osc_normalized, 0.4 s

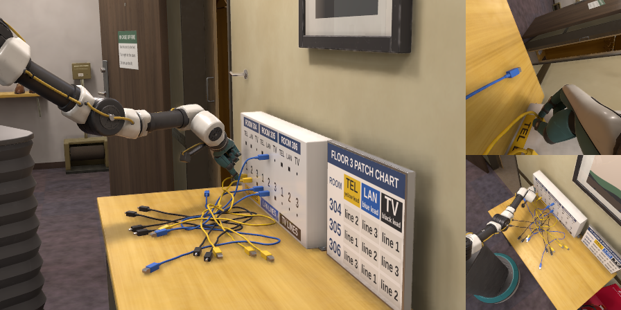R 724 -221 70, 53 -30 -79, 50 87 0, 0, tips 22 37 123, 17 57 125, 6 44 63, -10 42 56, -22 41 51. Base. Camera -588 -1554 496, 68 70 -19, 71 -70 -2

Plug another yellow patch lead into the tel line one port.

[-0.028, 0.027, -0.019, 0.011, 0.010, 0.003, 0.80, -0.033, -0.223, 0.087, -0.043, 0.220, 0.094, 0.000, -0.006, 0.035, 0.001, -0.007, 0.058, 0.001, -0.013, 0.044, 0.002, -0.001, -0.001]
